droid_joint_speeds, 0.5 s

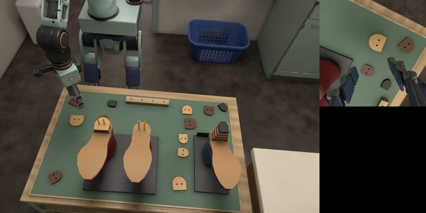R joints -4 29 -8 105 5 45 44, 509 -18 183, 0 0 -100, -77 -64 0, 65. Torso joints 412. Base. Camera 1050 302 932, -58 0 -82, -6 100 5

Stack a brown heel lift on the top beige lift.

[0.45, 0.05, 0.20, 0.58, -0.11, -0.65, -1.03, 0.53, 0.000, 0.000, 0.000, 0.000]
